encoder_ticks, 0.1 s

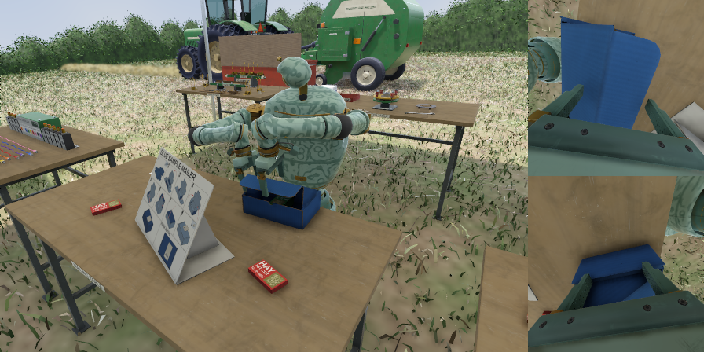R joints 96 40 -72 115 -126 108 138, 494 -112 91, 4 24 -97, -99 16 0, 89. L joints 118 -1 -91 46 -124 134 80, 603 20 163, -19 3 -98, 97 -16 -19, 110. Torso joints 173. Base. Camera 1479 347 623, -84 -35 -42, -37 93 -4
3135,2507,1229,3356,614,3279,3615,89,3389,2031,1014,2568,639,3571,2958,110,173,0,0,2048

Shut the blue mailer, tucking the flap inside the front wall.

3131,2504,1223,3351,608,3276,3613,90,3375,2062,1031,2640,637,3558,3009,110,173,0,0,2048
